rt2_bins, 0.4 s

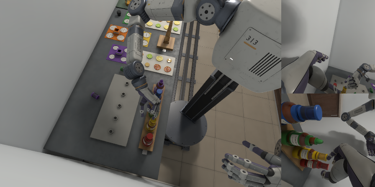R 439 -179 164, 66 38 -65, -48 88 2, 22, tips 15 21 124, 14 73 125, 6 43 74, -10 41 66, -21 40 59. L 424 113 414, -9 -85 -52, -85 34 -41, 96, tips 15 11 123, 21 -104 125, 4 -104 125, -13 -105 122, -28 -103 103. Base. Camera 662 -72 860, -37 -27 -89, -67 74 5

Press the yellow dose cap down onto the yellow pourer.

0 128 128 120 128 128 128 196 128 128 128 128 127 128 128 128 128 128 127 128 128 127 129 128 128 128 128 128 128 0 128 128 128 128 128 128 128 128 128 128 128 128 128 128 128 128 128 128
